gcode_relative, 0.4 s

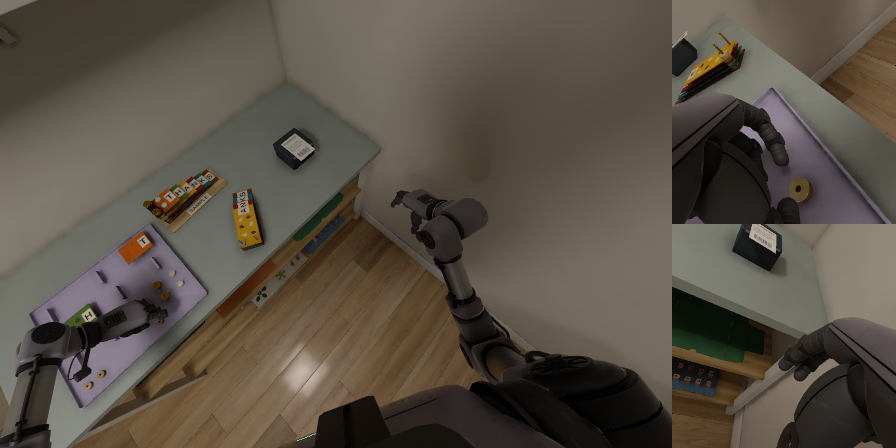R 410 -299 146, 0 0 -100, 99 15 0, 88, tips 15 -4 125, 25 98 125, 5 99 125, -11 40 66, -27 37 59. L 352 529 24, 0 0 -100, -39 92 0, 15, tips 15 -25 108, 23 -67 109, 5 -43 74, -11 -40 66, -27 -38 59. Base. Head -17 69. Camera 213 -16 784, 35 -11 -93, -29 -96 0

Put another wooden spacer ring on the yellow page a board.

T1 G91 G1 X0.0 Y0.0 Z0.0 A0.0 B0.0 C0.0 S87.9
T2 G91 G1 X-0.8 Y0.1 Z-17.8 A0.0 B0.0 C0.0 S15.5
